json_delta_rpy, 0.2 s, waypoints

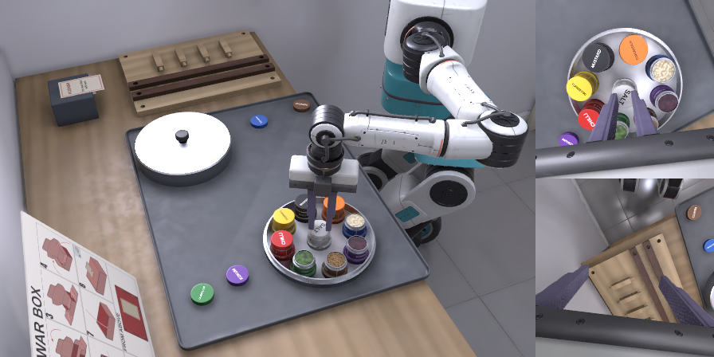R 514 -107 253, 0 0 -100, 0 100 0, 128. L 207 567 68, 0 0 -100, -99 -12 0, 24. Base. Camera 100 1378 983, 19 -69 -69, -97 -25 -1

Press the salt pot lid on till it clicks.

{"right": {"position": {"x": -0.1, "y": 0.2, "z": -0.1}}, "left": {"position": {"x": 0.0, "y": 0.0, "z": -2.0}, "rotation": {"roll": 0.6, "pitch": -0.3, "yaw": -0.1}}, "base": {"forward": -0.1, "left": 0.0, "turn_left": 0.0}}
